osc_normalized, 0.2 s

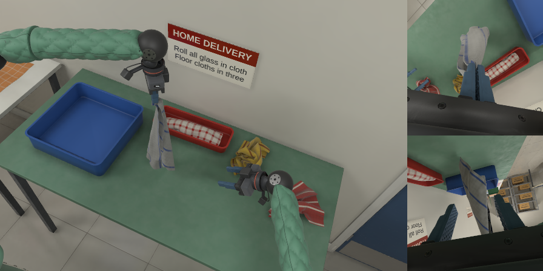R 760 -314 1111, 0 87 -50, -100 0 1, 61. L 759 -19 1352, 0 0 -100, 73 69 0, 2. Camera 115 -472 2140, 58 24 -78, 47 -88 8

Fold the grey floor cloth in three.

[0.000, 0.000, 0.000, 0.000, 0.000, 0.000, -0.10, -0.001, 0.002, -0.002, 0.003, 0.000, 0.191, 0.94]
